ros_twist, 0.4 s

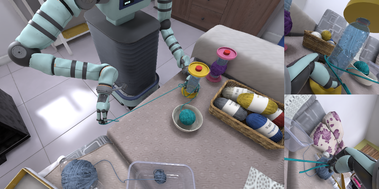R 439 -443 164, 32 -41 -85, 58 -62 52, 0, tips 12 43 102, 19 38 104, 3 36 105. L 535 55 35, 36 -90 -26, -93 -37 0, 45, tips 14 -14 104, 18 -73 107, 4 -72 105. Camera 734 -471 677, -46 37 -81, 67 74 -4

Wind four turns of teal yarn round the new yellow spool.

right_twist: {linear: {x: -0.010, y: -0.308, z: 0.015}, angular: {x: -0.09, y: -0.07, z: -0.53}}
right_gripper: {position: 0.000}
right_thumb: {thumb_x: 0.000, thumb_y: 0.000, thumb_z: 0.000}
right_index: {index_x: 0.000, index_y: 0.000, index_z: 0.000}
right_middle: {middle_x: 0.000, middle_y: 0.000, middle_z: 0.000}
left_twist: {linear: {x: 0.000, y: 0.000, z: 0.000}, angular: {x: 0.00, y: 0.00, z: 0.00}}
left_gripper: {position: 0.031}
left_thumb: {thumb_x: 0.000, thumb_y: 0.000, thumb_z: 0.000}
left_index: {index_x: 0.000, index_y: 0.000, index_z: 0.000}
left_middle: {middle_x: 0.000, middle_y: 0.000, middle_z: 0.000}
